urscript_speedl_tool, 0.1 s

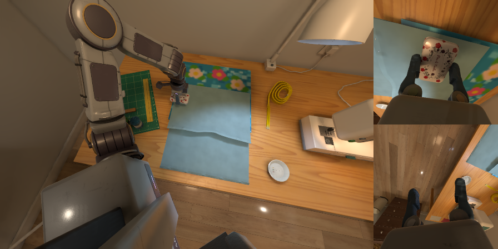R 290 251 -288, 0 100 0, -44 0 90, 72. L -39 549 369, 1 100 1, 21 -1 98, 57. Base. Head 64 69. Camera 661, 0 93 36, 100 0 0

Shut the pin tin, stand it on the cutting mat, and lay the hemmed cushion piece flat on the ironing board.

speedl(in_tool([0.000, 0.000, 0.000, 0.00, 0.00, 0.00]), a=5) # right
rq_move(0) # right
speedl(in_tool([0.233, -0.006, -0.001, 0.00, 0.00, 0.11]), a=5) # left
rq_move(68) # left
set_base([0.000, 0.000, 0.00])
set_head([0.00, 0.00])
